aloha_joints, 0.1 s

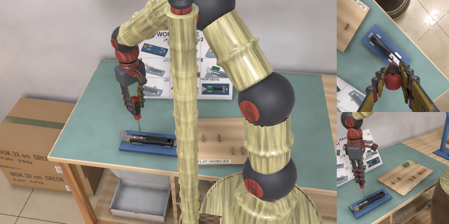R joints -50 11 26 93 0 50 5, 387 435 218, 0 0 -100, -71 71 0, 31. Torso joints 145. Camera -504 127 1080, 70 15 -70, 15 -99 -6
[-0.881, 0.198, 0.446, 1.617, 0.006, 0.875, 0.089, 0.23, 0.145]

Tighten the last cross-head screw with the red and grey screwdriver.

[-0.885, 0.197, 0.448, 1.617, -0.006, 0.877, -0.379, 0.00, 0.145]
